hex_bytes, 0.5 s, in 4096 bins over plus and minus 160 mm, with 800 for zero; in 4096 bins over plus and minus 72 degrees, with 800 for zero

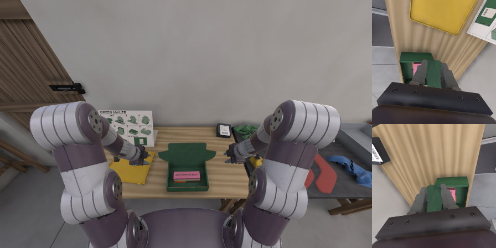R 235 626 380, -20 93 30, -2 30 -95, 35. L -220 627 371, 22 92 31, -4 -31 95, 36. Base. Camera 852, 0 69 73, 100 0 0

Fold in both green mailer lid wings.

6515B47CF6D06D38678A464DA547EE9406ED7B888E800800800
